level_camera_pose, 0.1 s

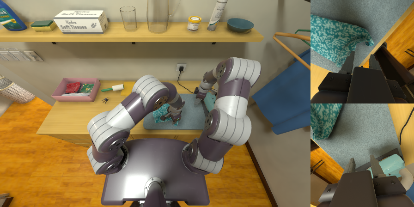R 309 637 435, 0 100 0, 37 0 93, 46. L 119 685 303, 1 100 0, 40 0 -92, 46. Base. Head 0 57. Camera 1678, 0 84 54, 100 0 0
R577659359500600500537500593046 L530671326501600500540500408046 B500500500 E500500

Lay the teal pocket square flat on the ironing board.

L522669327500600500531500405046
